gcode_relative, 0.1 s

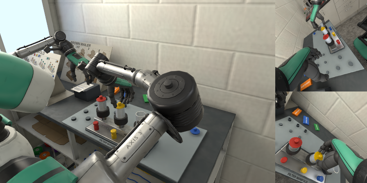R 494 42 169, 0 0 -100, 100 3 0, 29, tips 15 25 125, 21 68 126, 4 68 125, -13 69 121, -27 71 109. L 530 316 187, 1 1 -100, -20 98 0, 70, tips 15 -4 125, 21 -89 125, 4 -90 126, -13 -90 122, -27 -90 109. Base. Camera -6 -434 564, 71 54 -45, 59 -80 -2

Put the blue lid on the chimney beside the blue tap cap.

T1 G91 G1 X-0.7 Y0.1 Z4.6 A0.0 B0.0 C0.0 S28.2
T2 G91 G1 X0.0 Y0.0 Z0.0 A0.0 B0.0 C0.0 S69.7
